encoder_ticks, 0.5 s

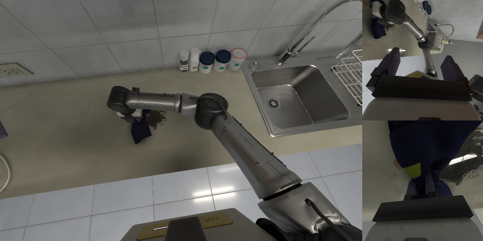R joints 70 -11 -84 69 69 -93 86, 476 179 877, 0 -1 -100, -12 -99 1, 14. L joints 65 92 -21 136 127 -59 70, 323 277 1276, 49 -71 -50, 2 -57 82, 94. Torso joints 309. Base. Camera 216 -8 1432, 36 -5 -93, -14 -99 0
2850,1925,1094,2836,2829,995,3021,14,2788,3091,1807,3595,3488,1382,2848,94,309,0,0,2048

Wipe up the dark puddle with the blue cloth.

2828,2023,1098,2992,2820,976,3072,8,2788,3092,1807,3595,3489,1382,2847,94,309,0,0,2048
